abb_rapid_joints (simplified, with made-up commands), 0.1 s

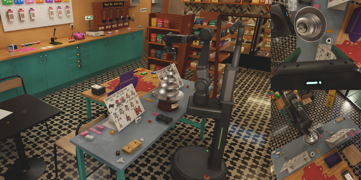R joints 16 9 84 1 87 79, 404 -164 469, 0 1 -100, 100 -9 0, 110. Torso joints 531. Base. Camera 94 1937 1093, 27 -87 -41, -96 -29 0
MoveAbsJ [15.9,9.2,84.2,0.5,86.6,79.0], v10, fine, tool0;
g_MoveTo 109.7;
Set_torso [531.1];
Set_base [0.0,0.0,0.0];

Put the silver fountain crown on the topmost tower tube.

MoveAbsJ [19.3,15.9,84.7,0.5,79.3,76.0], v400, fine, tool0;
Set_base [-0.1,-0.2,0.0];
